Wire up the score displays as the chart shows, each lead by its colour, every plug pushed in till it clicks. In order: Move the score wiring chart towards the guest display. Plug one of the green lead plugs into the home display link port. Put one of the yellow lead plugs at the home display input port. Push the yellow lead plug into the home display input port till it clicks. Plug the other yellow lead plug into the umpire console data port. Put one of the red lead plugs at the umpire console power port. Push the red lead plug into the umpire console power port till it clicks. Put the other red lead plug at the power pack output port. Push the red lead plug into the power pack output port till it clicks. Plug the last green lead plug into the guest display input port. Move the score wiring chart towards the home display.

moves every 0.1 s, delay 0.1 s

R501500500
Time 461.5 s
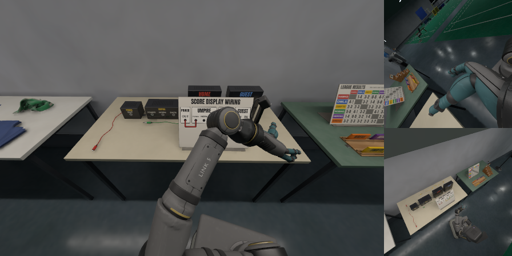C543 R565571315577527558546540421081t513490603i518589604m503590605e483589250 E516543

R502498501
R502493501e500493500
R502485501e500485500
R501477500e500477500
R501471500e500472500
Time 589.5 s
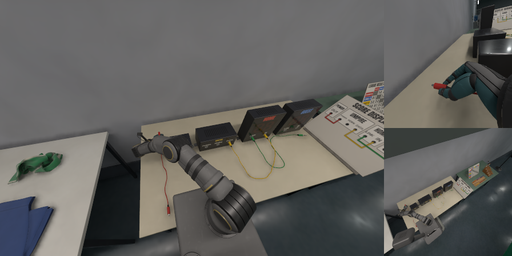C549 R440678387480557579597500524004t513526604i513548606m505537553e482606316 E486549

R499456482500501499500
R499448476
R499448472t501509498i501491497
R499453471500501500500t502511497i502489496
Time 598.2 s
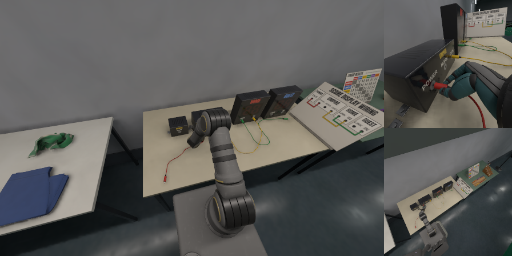C549 R515679399482564575597500523002t512528604i513548605m505537553e516581326 E486549

R497500506
R497500507
R497500507
R496500508
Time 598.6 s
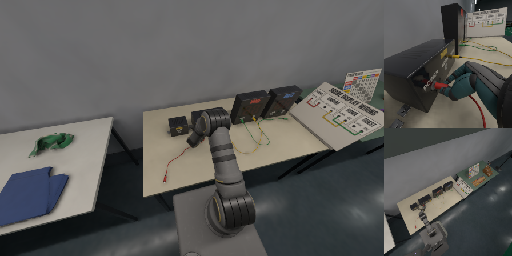C549 R515679400482564575597500523001t512529603i513549606m505537553e516582327 E486549

R496500509
R496500510
R496500510
R497500510
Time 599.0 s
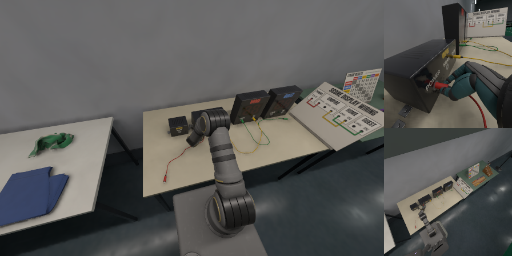C549 R515679401482564575597500523001t512529603i513549606m505537553e516582327 E486549

R496500511
Rt505530485i507467480m500500499
R497500509
R498501506
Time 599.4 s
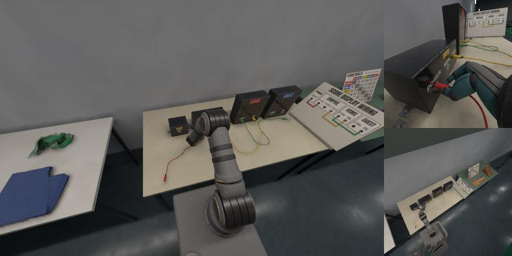C549 R514679402482564575597500523001t509530603i513549606m505537552e516582328 E486549

R500501502
R501500499
R501500498
R501500497
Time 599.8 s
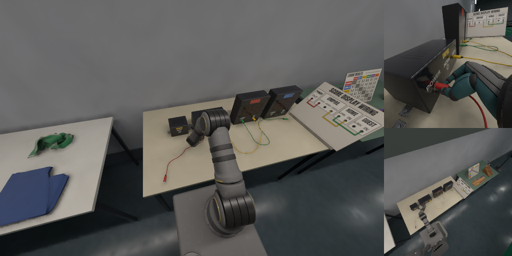C549 R515679400482564575597500523001t511529603i513549606m505537552e516582327 E486549

hold
Rt505528486i506469482
Rt503523490i505473486
Rt504526488i506470484
Rt504529486i506468481
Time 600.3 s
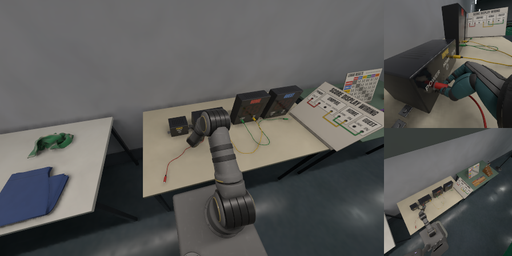C549 R515679400482564575597500523002t511529604i513548606m505537552e516581326 E486549

Rt503524489i505474486
Rt501509498i502491497
Rt500499500i500501500
Rt500499500i500501500
Rt500499499i499502499
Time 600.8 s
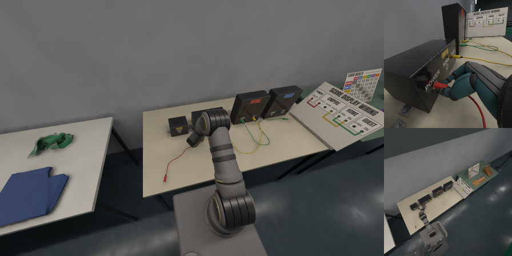C549 R515679400482564575597500523005t511527604i514551606m505537552e516581326 E486549

Rt500498499i500502499
Rt500495500i499506500m500500502
Rt500490501i499510500m500500503
Rt501493501i499508500m500499507
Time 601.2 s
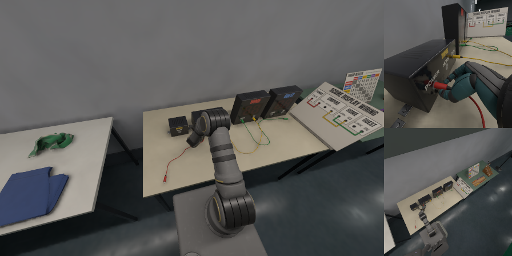C549 R515679400482564575597500524012t511522604i513557606m505537554e516581326 E486549

Rm500500505
Ri500501500m500500505
Rm500500504
hold
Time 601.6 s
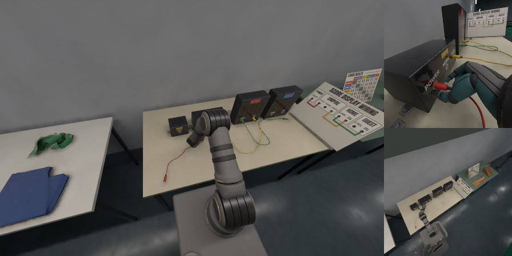C549 R515679400482564575597500524018t512518604i513561606m505537561e516581326 E486549

R501498499
R501496498
R502492494
R503488491
R503483486500499500500
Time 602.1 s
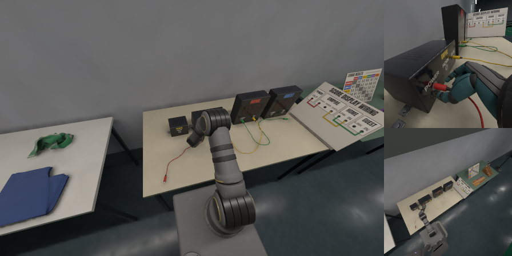C549 R515678398482564575597500524018t512518604i513561606m505537562e516579325 E486549

R502480485500497500500
R498479485501493500500
R494480487502489501500
R489482491503484501500
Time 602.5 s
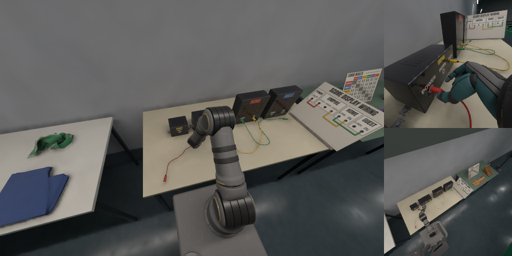C549 R515671394479563574596500528018t512518604i513561606m505537562e518572321 E486549

R486484493503480502500
R484487494503477502500
R483488494503475502500
R483490493503474501500
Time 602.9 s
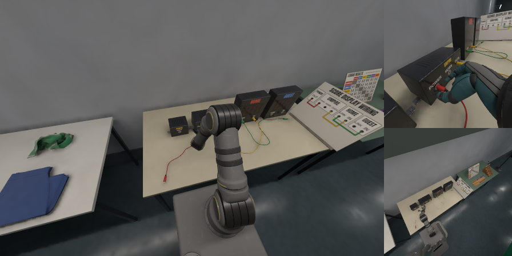C549 R510666391462560570588500548018t512518604i513561606m505537562e521568317 E486549

R484491492503474501500
R485492490503474501500
R485492489502474501500
R485493488502474500500
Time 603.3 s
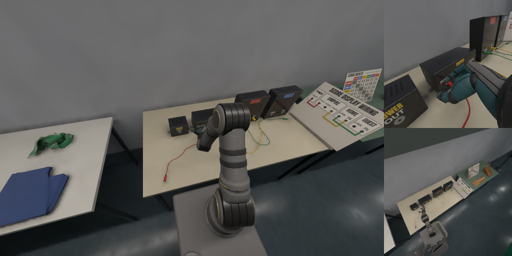C549 R504663388443558558570499571018t512518604i513561606m505537562e526566315 E486549

R485494487502474500500
R486495486502474500500
R486496485501474500500
R486496484501475500500
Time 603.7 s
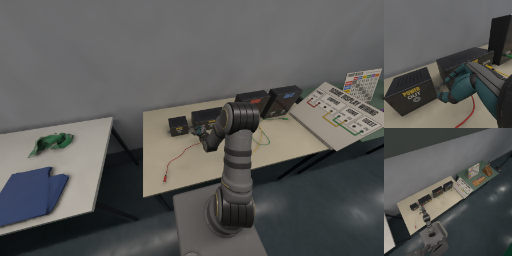C549 R499661383428557540547497588018t512518604i513561606m505537562e531565314 E486549

R486496483501475500500
R485497482501474500500
R485497482500474500500
R484498481500474500500
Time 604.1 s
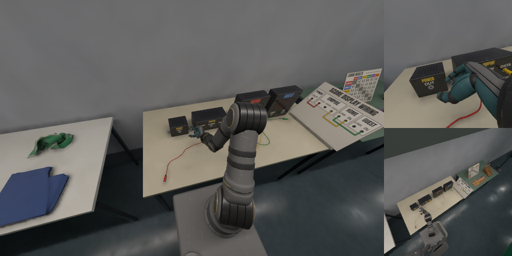C549 R493660377420557519520495598018t512518604i513561606m505537562e534564314 E486549

R484499480500474500500
R484499479500474500500
R483500479500474500500
R482499479499474500500
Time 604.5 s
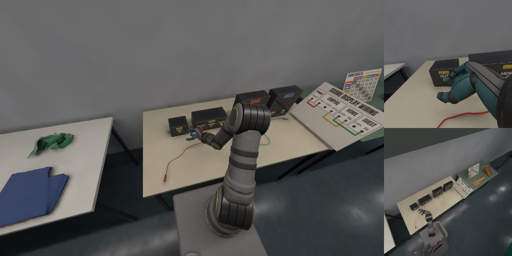C549 R488660369418557496492495600018t512518604i513561606m505537562e536565314 E486549

R481500478499474500500
R480500478499474500500
R480502478499474500500
R479503478499475500500
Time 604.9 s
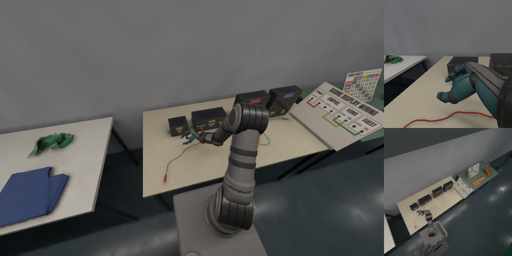C549 R482660361423557472463496593018t512518604i513561606m505537562e535567316 E486549

R478503478499475500500
R478504477500475500500
R477505477500474500500
R477507477499474500500
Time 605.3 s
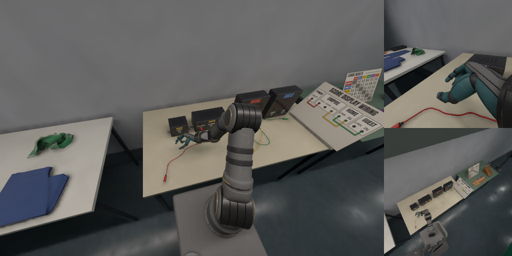C549 R475661353434557451439497579018t512518604i513561606m505537562e532570319 E486549

R477509478499474500500
R477511477499475500500
R477514477500475500500
R477516477500475499500
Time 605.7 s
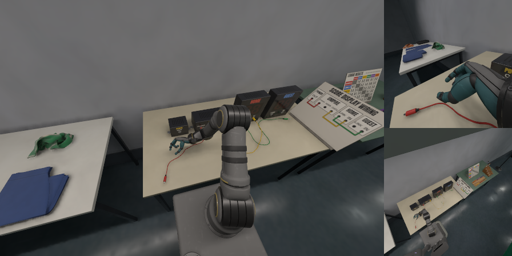C549 R468664345451557434418497558018t512518604i513561606m505537562e526575324 E486549

R477519477500475499500
R478522477500475499500
R480525477500475499500
R483526479500477499500
